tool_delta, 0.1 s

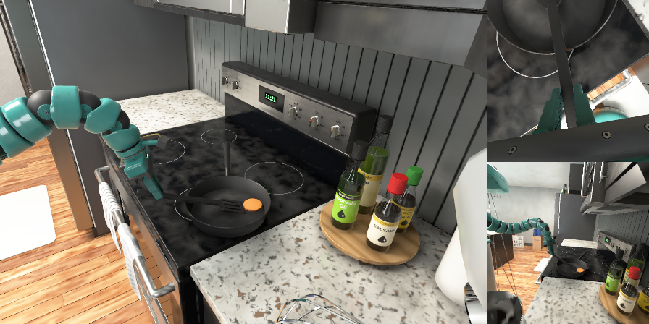R -210 469 644, 34 94 7, 21 0 -98, 17. Camera 561, 1 50 87, 100 -3 0

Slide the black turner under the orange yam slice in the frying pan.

R503502504500502499483
